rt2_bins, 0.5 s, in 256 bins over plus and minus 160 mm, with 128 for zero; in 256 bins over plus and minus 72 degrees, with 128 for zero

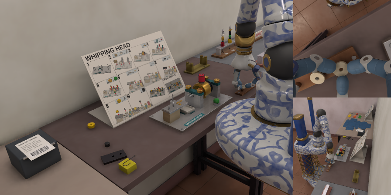R 307 -223 24, 0 0 -100, 87 50 0, 18, tips 0 -19 132, 14 9 132, -14 9 133. Base. Camera -265 811 581, 67 -59 -45, -69 -71 -9

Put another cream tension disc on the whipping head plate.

0 132 138 187 128 128 128 242 128 130 129 127 127 131 129 128 131 128 128 128
